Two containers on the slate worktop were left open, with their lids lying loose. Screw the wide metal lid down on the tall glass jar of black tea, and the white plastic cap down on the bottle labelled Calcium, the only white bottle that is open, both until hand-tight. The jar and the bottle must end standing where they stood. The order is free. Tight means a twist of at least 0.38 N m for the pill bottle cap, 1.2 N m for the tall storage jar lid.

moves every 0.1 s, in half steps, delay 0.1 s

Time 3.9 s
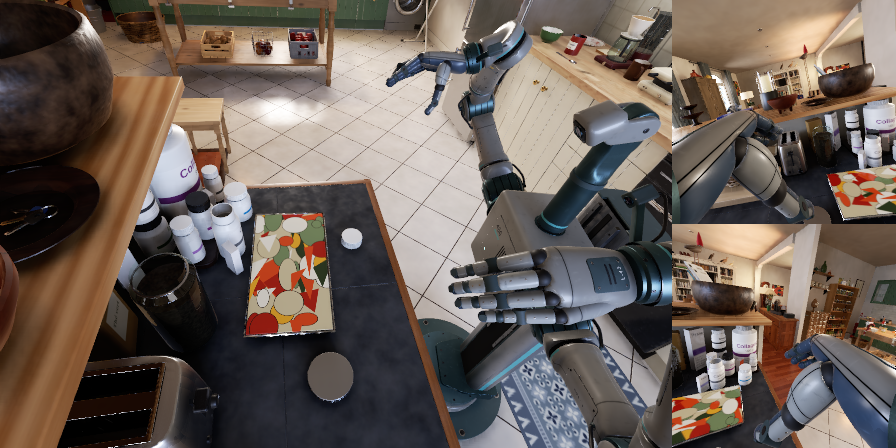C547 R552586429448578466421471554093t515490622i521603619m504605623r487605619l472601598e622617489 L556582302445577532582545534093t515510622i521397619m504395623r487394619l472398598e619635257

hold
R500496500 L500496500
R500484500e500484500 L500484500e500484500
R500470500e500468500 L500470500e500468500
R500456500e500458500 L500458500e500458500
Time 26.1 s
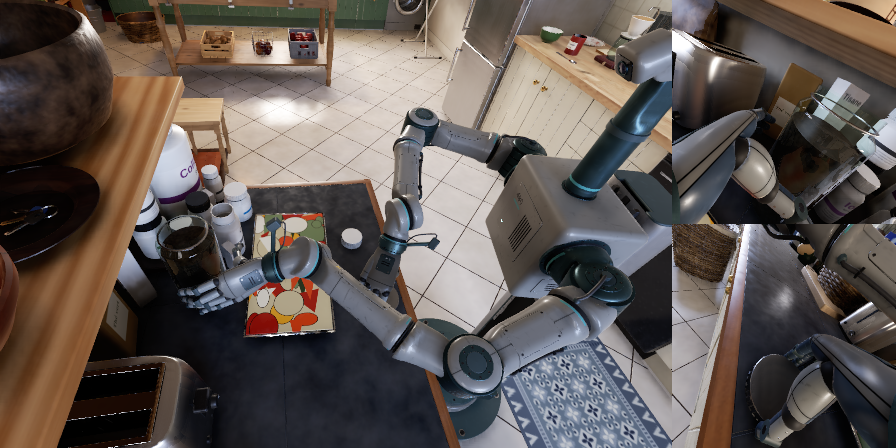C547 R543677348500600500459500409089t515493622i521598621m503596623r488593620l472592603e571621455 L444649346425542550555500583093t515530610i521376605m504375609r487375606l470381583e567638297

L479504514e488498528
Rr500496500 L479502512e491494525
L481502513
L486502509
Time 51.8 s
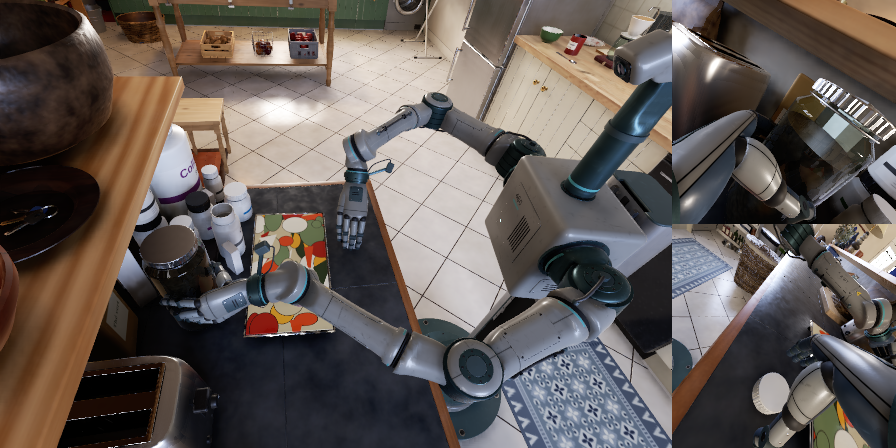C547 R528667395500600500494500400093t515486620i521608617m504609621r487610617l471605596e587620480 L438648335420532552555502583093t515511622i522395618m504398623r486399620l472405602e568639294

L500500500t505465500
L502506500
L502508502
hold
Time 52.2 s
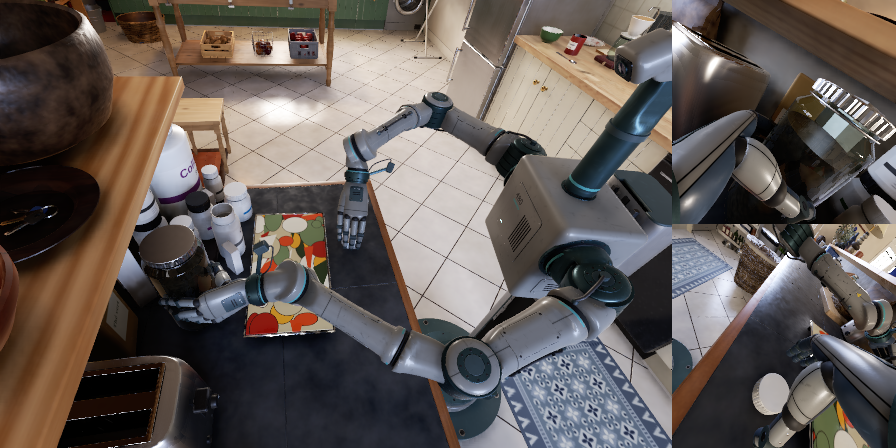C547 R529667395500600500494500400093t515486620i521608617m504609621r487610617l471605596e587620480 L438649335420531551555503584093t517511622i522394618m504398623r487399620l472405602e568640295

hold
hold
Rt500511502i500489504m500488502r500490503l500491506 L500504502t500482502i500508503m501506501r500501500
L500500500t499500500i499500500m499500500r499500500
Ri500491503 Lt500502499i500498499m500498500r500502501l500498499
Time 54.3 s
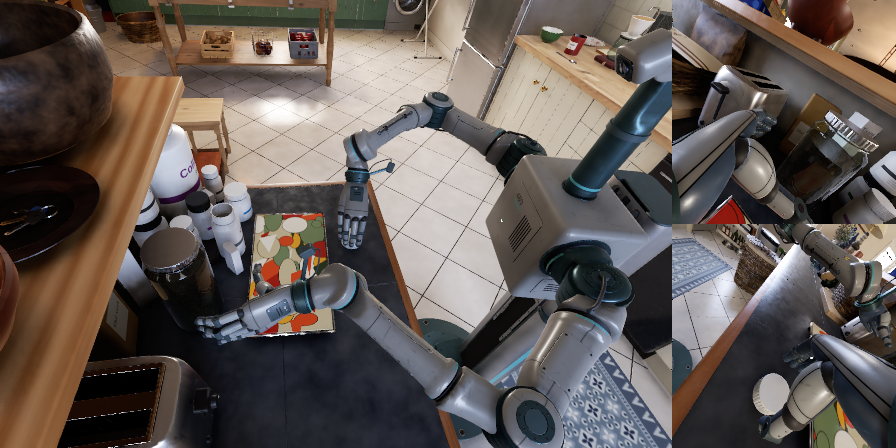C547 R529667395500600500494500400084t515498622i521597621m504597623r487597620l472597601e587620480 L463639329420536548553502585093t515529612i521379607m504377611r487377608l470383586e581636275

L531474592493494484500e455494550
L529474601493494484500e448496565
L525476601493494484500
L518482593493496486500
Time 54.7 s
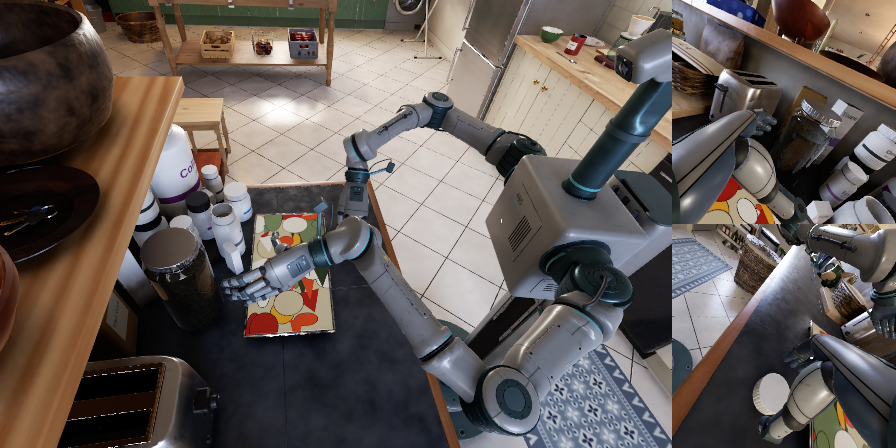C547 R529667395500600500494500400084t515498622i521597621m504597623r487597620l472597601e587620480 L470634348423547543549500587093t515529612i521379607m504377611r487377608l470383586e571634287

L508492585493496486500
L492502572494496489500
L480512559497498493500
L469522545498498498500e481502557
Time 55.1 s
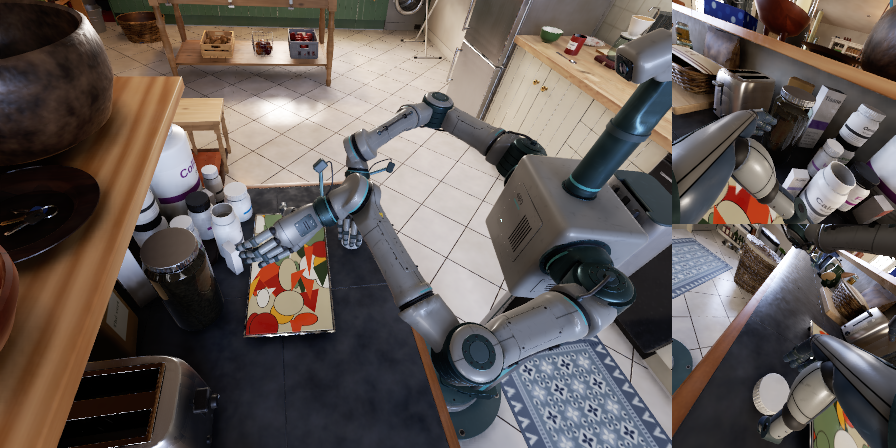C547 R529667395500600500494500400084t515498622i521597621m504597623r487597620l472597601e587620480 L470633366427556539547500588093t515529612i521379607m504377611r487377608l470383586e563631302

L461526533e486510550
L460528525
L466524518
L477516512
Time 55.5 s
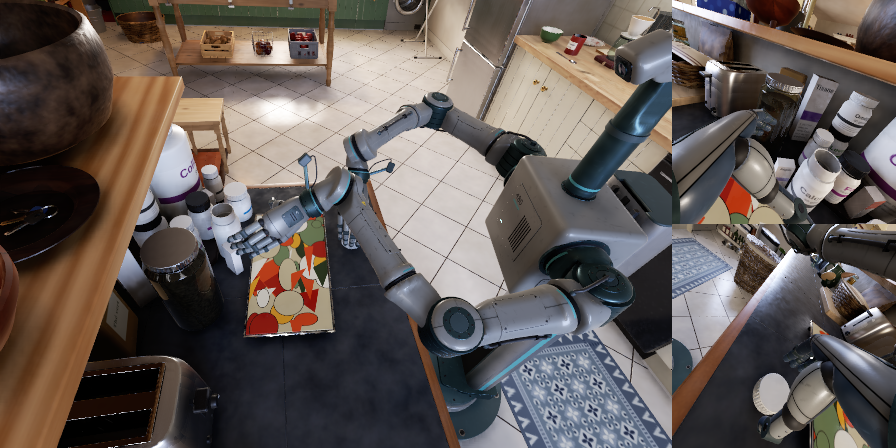C547 R529667395500600500494500400084t515498622i521597621m504597623r487597620l472597601e587621480 L462639373427557538546500589093t515529612i521379607m504377611r487377608l470383586e561632312

L484510507
hold
hold
hold
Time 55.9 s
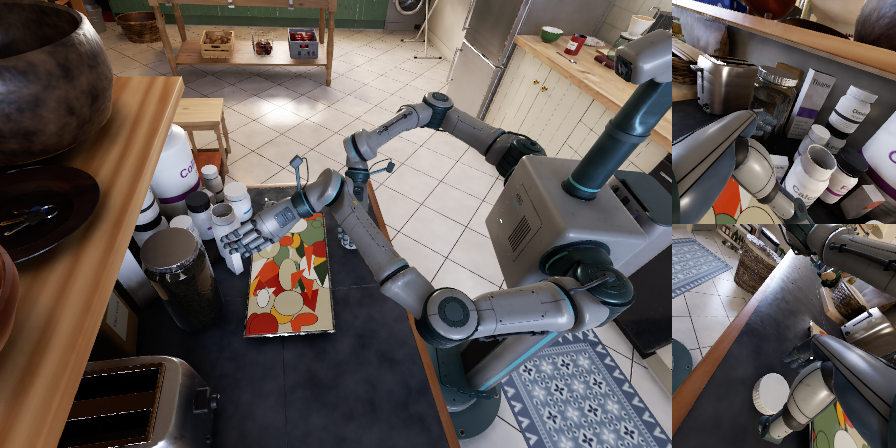C547 R529667395500600500494500400084t515498622i521597621m504597623r487597620l472597601e587621480 L459641374427557538546500589093t515529612i521379607m504377611r487377608l470383586e561632313

Lt500499501i500501501
L500502500t500496504i501505504m501503502r500508504l500501501
Lt501490508i502511508m501508506r500538510l500514511
Lt500486509i502513509m502512509r501573495l504551516
Lt501488506i501512507m502512508r503573474l509574496
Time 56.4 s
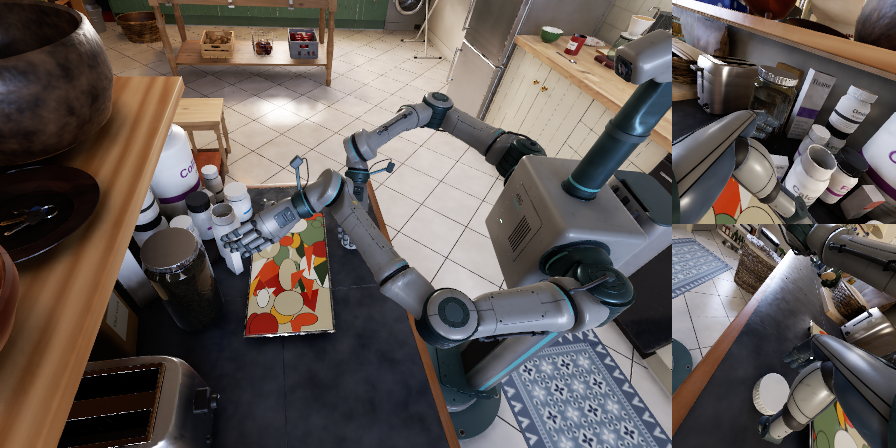C547 R529667395500600500494500400084t515498622i521597621m504597623r487597620l472597601e587621480 L459641374427557538546500589093t516522618i523387613m505383616r487403617l470393594e561632313

Lm501510506r505548466l510564474
Lt501497501r503519477l507532472
Lt501498500i500501501l503510483
Lt499498499r500503492l502502494
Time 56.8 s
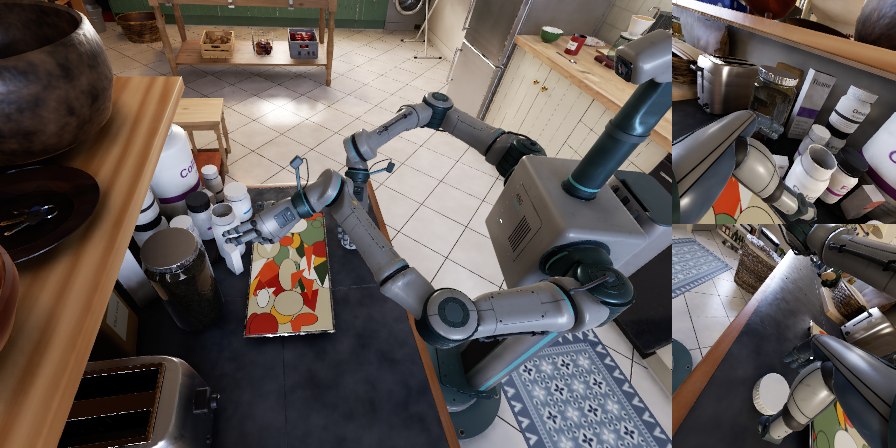C547 R529667395500600500494500400084t515498622i521597621m504597623r487597620l472597601e587621480 L459641374427557538546500589093t516512623i523396619m506395623r491466584l481466576e561632313

R500504500 L498502502t498494500i500505502m500505500r500502494l501501496
R500508500 L493506505
R500516502 L484514511t499495500
R498522502 L474522517t500496500
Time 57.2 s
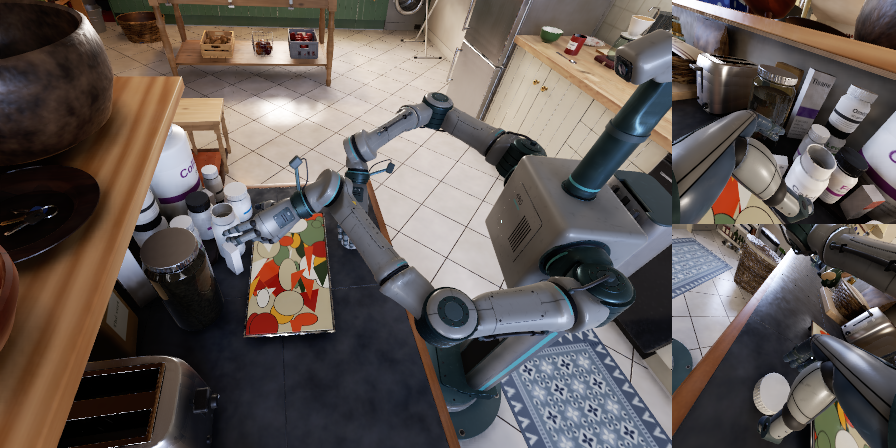C547 R529668395500600500494500400084t515498622i521597621m504597623r487597620l472597601e587621480 L458642375427557538546500589091t515506622i523400620m506399623r491468579l482467570e560632315

R498524502 L470526519t500485501i500506501m500507500r500501496l501501498
R500524502 L468526518t500495501i500503501m500503500r500501499l501500500
R500520500 L470524517t500504500i500499500m500499500
R500514500 L475520515t500508499m500497500r500500501
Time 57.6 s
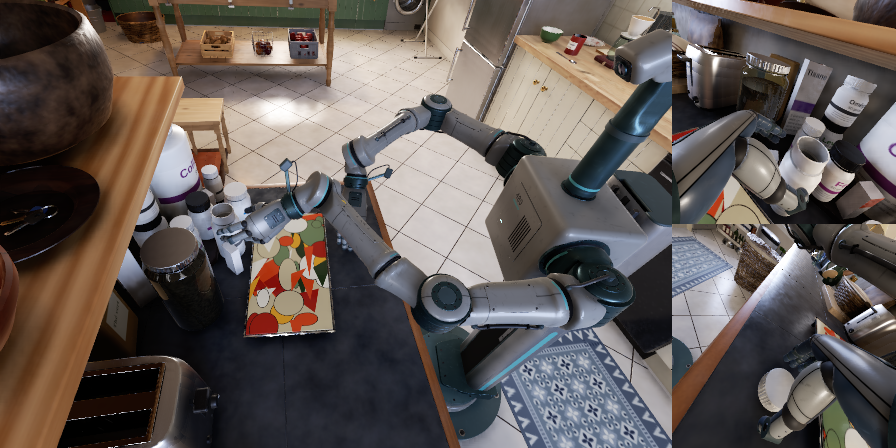C547 R529673395500600500494500400084t515498622i521597621m504597623r487597620l472597601e587623481 L452648379427557538546500589078t515497623i523404621m506403623r491469577l482468569e560632324

R500508500 L479518512
R500504500 L482516511l500500501
L486510507
L491506506
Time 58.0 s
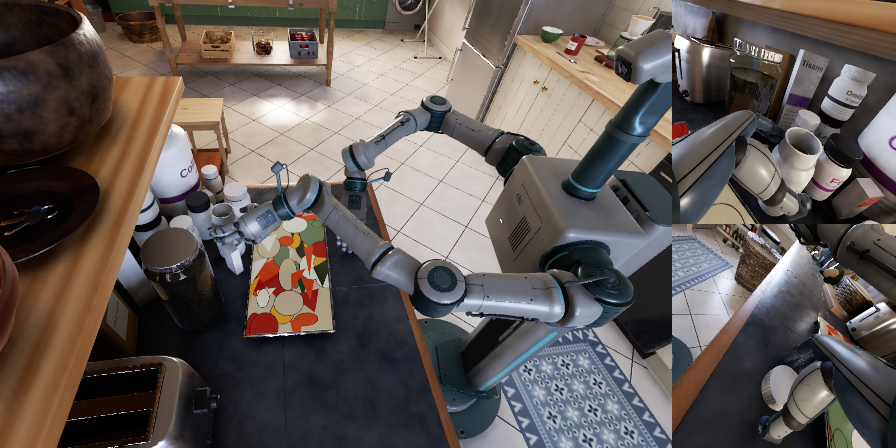C547 R528675395500600500494500400084t515498622i521597621m504597623r487597620l472597601e587623480 L447652381427557538546500589087t515504622i523402621m506401623r491469578l482468570e560632330

L493504503
hold
hold
hold
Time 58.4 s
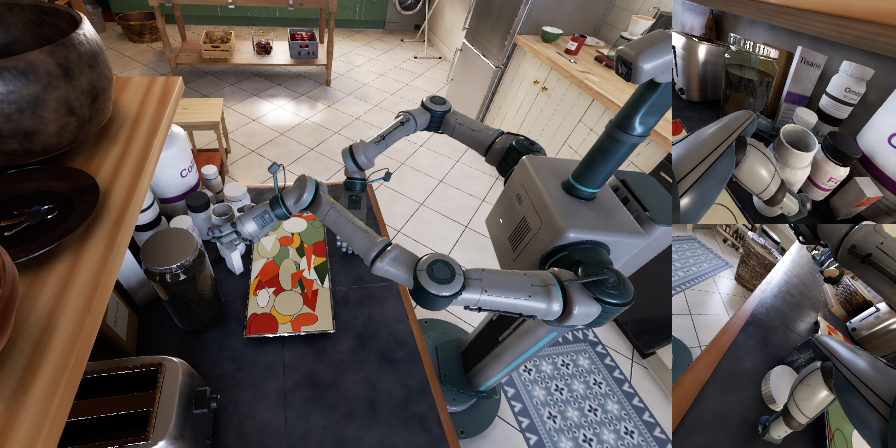C547 R528675395500600500494500400084t515498622i521597621m504597623r487597620l472597601e587623480 L446652382427557538546500589087t515504622i523402621m506401623r491469578l482468570e560632332

Rt500511500i500489502m500489500r500489500l500491504 Lt500489500i500511502m500511500
R500500500500502500500
Rt500510499i500490501m500489499r500490500l500490504 Lt500489500i500510502m500511500
R500500500500500500500t500508499i500487500m500489499r500489500l500489503 Lt500491500i500508501m500511500
Rt500506500i500488500m500488500r500489500l500489503 Lt500493500i500505500m500505500
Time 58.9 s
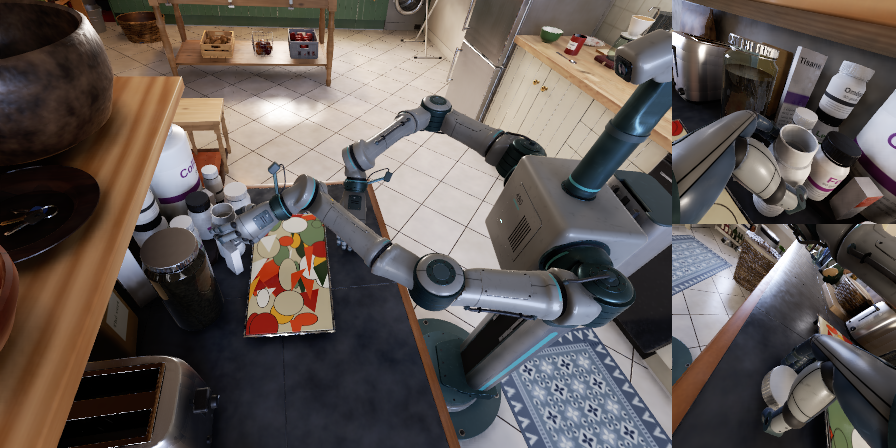C547 R528675395500600500493500400060t515509622i521585623m504585623r487586620l472586605e587623481 L446652382427557538546500589064t515492622i523413623m506413623r491469578l482468570e560632332

Rt500506500i500495500m500490500r500490500l500495501 Lt500497500i500501500m500502499
Rt500497500m500501500l500496501 Lt501486498i499506500m500508498r500501497l501500498
Rt501511499i500495500m500499499 Lt502473495i499514500m500516497r500501496l502501496
Rt502525495i500486498m500495498 Lt502469494i499517500m500518497r500501496
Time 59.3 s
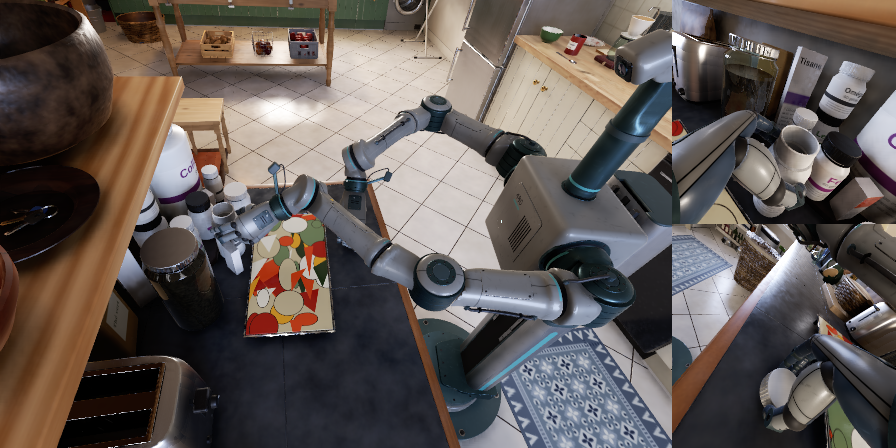C547 R528675395500600500493500400054t515510622i521578623m504580623r488574620l472577607e587623481 L446652382427557538546500589061t515490622i523415623m506414623r491469577l482468569e560632332

Rt502533492i500482497m500491498 Lt502466492i499520499m500522496r500501496l502501496
R500496500i499482497m500490498r500499499 Lr500501496l501501496
R500490500t502533490i499476496m501485497r500492498l501496500 L500500502r500501496l501501496
R504480503500498500500r500493499e500500500 L500496502t502465491r500501496l501500496
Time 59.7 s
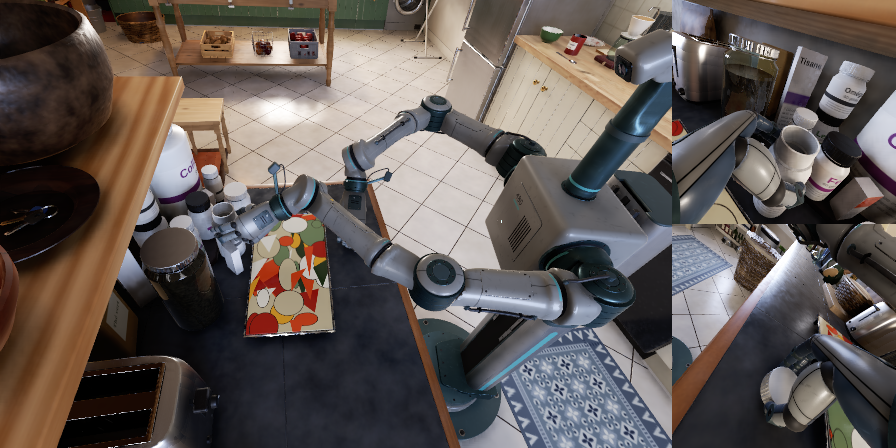C547 R528674395500600500493500400049t515515622i521577623m504580623r487574620l472575608e587623481 L446652382427557538546500589059t515490622i524416623m507416623r491471573l483470563e560632332

R507474507r501495499l500497500 L500492500r500501496l501500497
R517468516500496500500 L502482500t503465491r500501496l501500497
R528462524500492500500 L506474501r500501496l500500498
R538460534500488500500 L513464505
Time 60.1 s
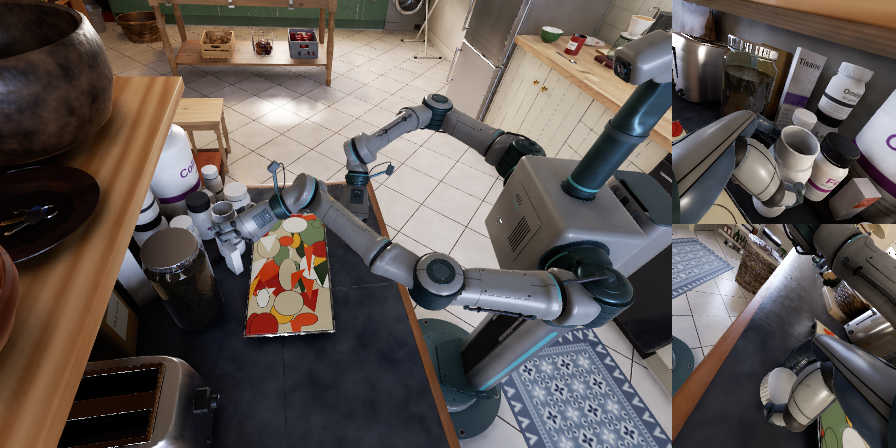C547 R531668398500600500496500400049t516514623i521576623m504579623r488573619l472572608e590621483 L446650382427557538546500589059t515490623i524417623m507416623r492472568l484470559e560630332

R543456541500488500500 L523458509r500500497l500499499e498494489
R542450537500486498500t501532490i499479496m500487498 L536458513500502500500
R535444529500484498500t501531491i499480496 L548462516500506500500
R523434519500484498500t501530491r500497500 L563468512500510500500t504465491r500499497
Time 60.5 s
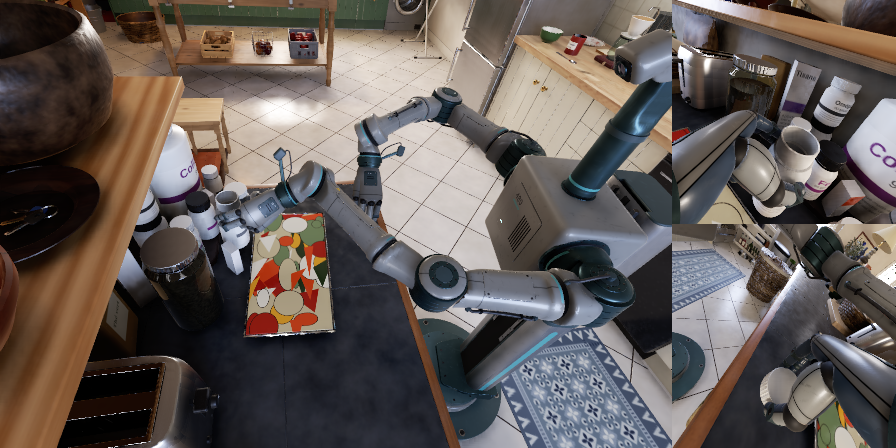C547 R539658406500600500506500400049t516514623i521576623m504579623r488573619l472571608e597618488 L452642384428557539547500588059t515490623i524417623m507416623r492472566l483469557e560629327

R514424513500484498500t501529492i499481497m501488498e499480496 L578476509500516500500e503512433
R509418506500484498500m501488497e490478488 L588486499500524498500e510520418
R506418503500486498500 L594494490500530498500e517522405
R504426501502488500500t500528492r500495499 L598500479500536498500
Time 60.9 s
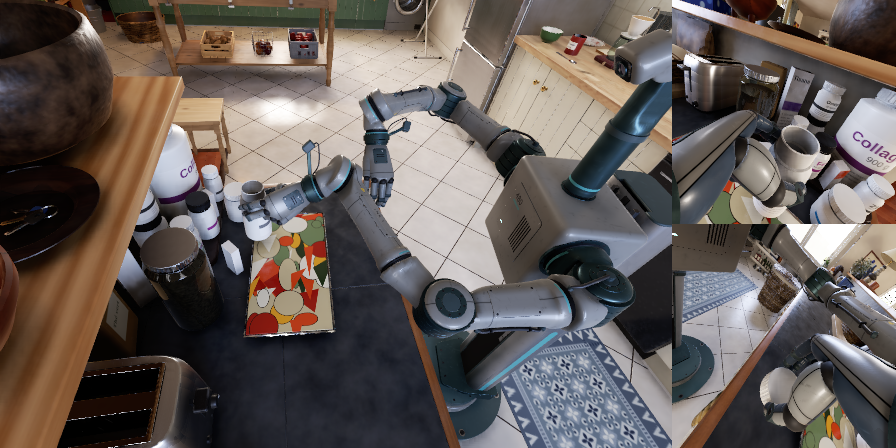C547 R542642408500600499517499401049t516514623i521576623m504579623r487573620l472571608e597613487 L469637386434557549559500581059t516490623i524417623m507416623r492471565l483469557e562633309

R504438501502490500500 L600504471500540498500
R502456500500492498500t500527493 L600506467500542498500
R500474500500494498500i499482497r501496499 L596506466500542498500e559512395
R500488502 L594506466500542498500e566508405
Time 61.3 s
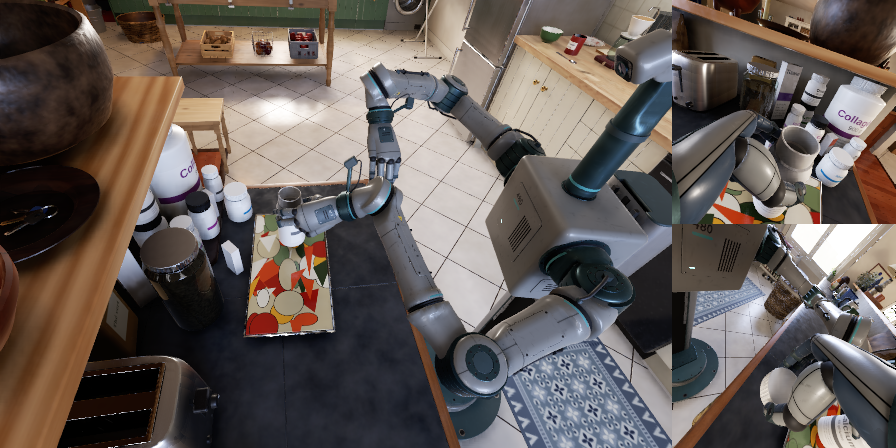C547 R543630409500600500524500403049t515514623i521576623m504579623r487573619l472571608e595608484 L491637380450557565579500561059t516490623i524417623m507416623r492471565l483469557e572635286

L597506464500544498500e575500409
Rt500528492i499481497r500497500 L597504464500544500500
Rt500530492 L594504466500542500500
L588508468500538498500
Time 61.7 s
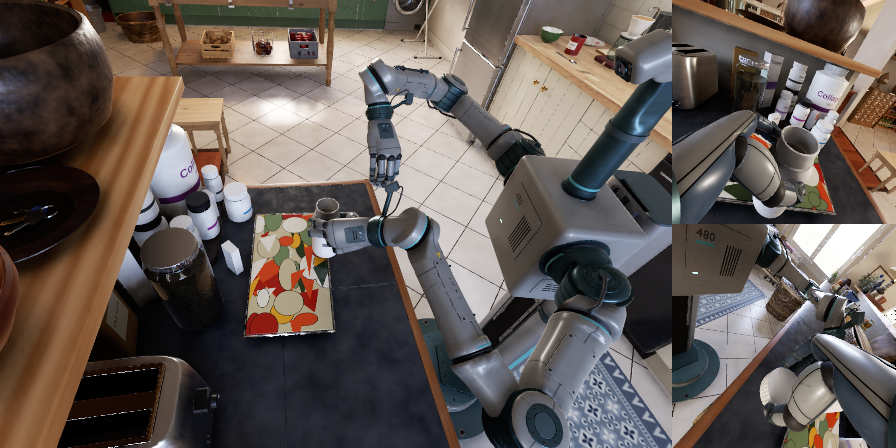C547 R543629409500600500525500403049t515513623i521576623m504579623r487573620l472571608e595608484 L512638373472557577594500534059t516490623i524417623m507416623r492471565l483469557e589634267

R500502498t501531491i499480496r501495499 L581516471500536498500
R498500491 L568524477500530498500
R496500481 L555532480500522498500
R491500462t501532490m500487497 L539538487500516498500
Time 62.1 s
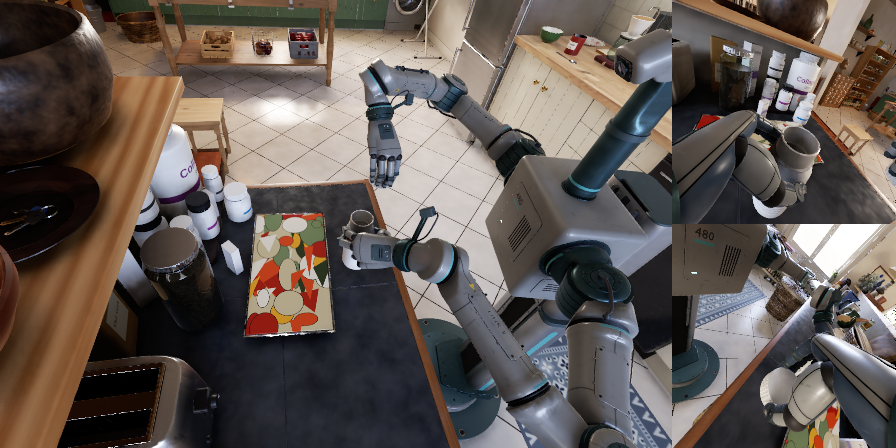C547 R543629408500600500525500403049t515513623i521576623m504579623r488573620l472571608e594608483 L529642368491557582599500511059t516490623i524417623m507416623r492471565l483469557e605630258

R488500445t501534489i500478496 L526542491502510500500
R485500432m501486497e463494462 L516538493
R483498421e458494453 L509530496500502498500
R482498415e458490445 L504522499
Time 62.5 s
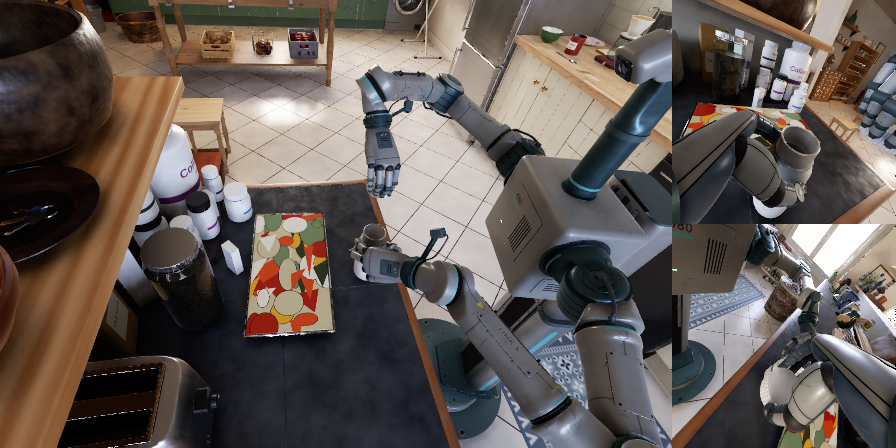C547 R540629395501600501525500403049t515514623i522576623m504579623r488573620l472571608e586606474 L534650366496557582600500505059t516490623i524417623m507416623r492471565l483469557e611630256

R482500417t501533490i498479496m500487497e462490444 L500516498
R484502426t501531490i498480496 L500514500
R486504434t501530491 L500514502
R488506447t501529491 L498514502
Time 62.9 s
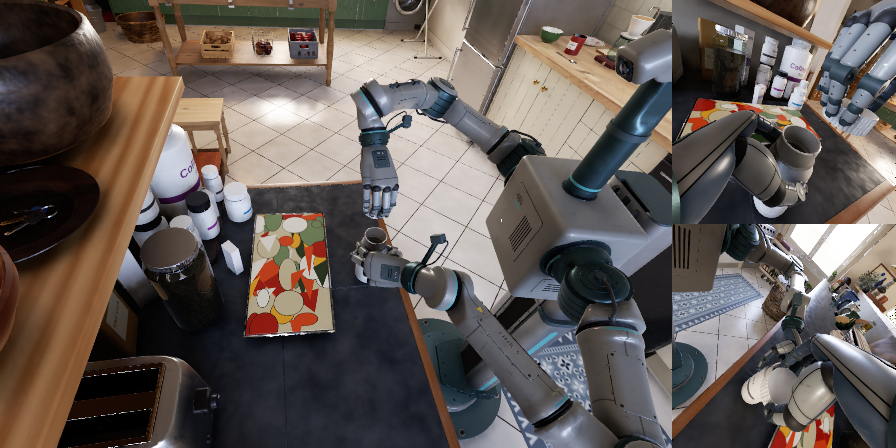C547 R537629378501600501525501403049t515514623i521576623m504579623r488573620l472571608e579603463 L535652366496556582600501504059t518490623i525416623m507416623r492471565l483469557e611631256

R490508455i499481497r500496499
R494510466 Lt499465491m498520496
R495510475
R495506483
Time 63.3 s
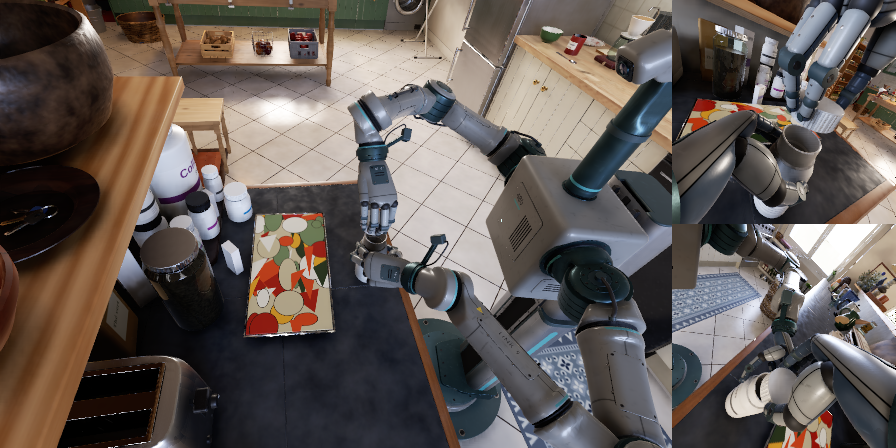C547 R536631369500600501525501403049t515514623i521576623m504579623r487573620l472571608e576603457 L535652366496556583600501504059t518490623i525416623m507416623r492471565l483469557e611631256

R496504489
Rt500528492m501488497
Rt500527492
Ri500482497
